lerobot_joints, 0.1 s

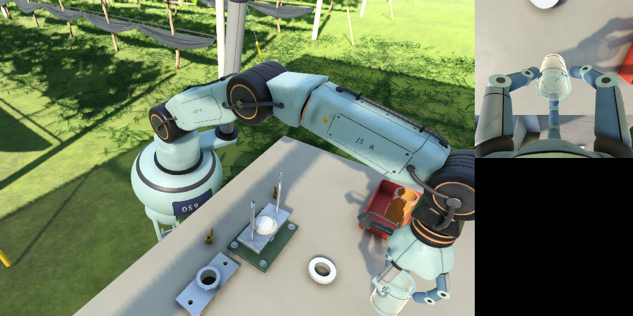R joints -18 44 46 -4 79 -65, 608 196 78, 0 0 -100, 12 99 0, 55, tips 0 -35 147, 32 18 147, -31 18 147. Torso joints 143. Camera 705 -198 581, -70 39 -60, 49 87 0
{"j1.pos": -18.1, "j2.pos": 43.6, "j3.pos": 45.9, "j4.pos": -3.7, "j5.pos": 79.5, "j6.pos": -64.7, "grip.pos": 39, "thumb_x.pos": 0.0, "thumb_y.pos": -34.5, "thumb_z.pos": 146.6, "index_x.pos": 31.6, "index_y.pos": 18.3, "index_z.pos": 146.6, "middle_x.pos": -31.0, "middle_y.pos": 18.2, "middle_z.pos": 146.9, "t1.pos": 143.1}

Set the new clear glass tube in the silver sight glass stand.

{"j1.pos": -18.1, "j2.pos": 43.6, "j3.pos": 45.9, "j4.pos": -3.7, "j5.pos": 79.5, "j6.pos": -64.7, "grip.pos": 33, "thumb_x.pos": 0.0, "thumb_y.pos": -29.5, "thumb_z.pos": 146.6, "index_x.pos": 27.6, "index_y.pos": 16.3, "index_z.pos": 146.6, "middle_x.pos": -26.0, "middle_y.pos": 15.2, "middle_z.pos": 146.9, "t1.pos": 143.1}
